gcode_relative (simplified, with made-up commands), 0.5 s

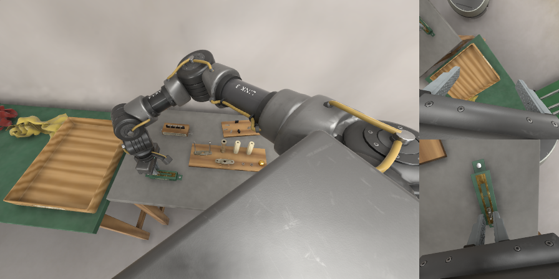R 480 -30 60, 0 0 -100, -76 65 0, 16. L 506 382 443, 0 0 -100, 0 100 0, 110. Head -35 55. Camera 110 -40 699, 47 -33 -82, -57 -82 0

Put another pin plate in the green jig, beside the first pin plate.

T1 G91 G1 X-4.8 Y-71.0 Z54.8 A-0.2 B-0.1 C5.0 S16.0
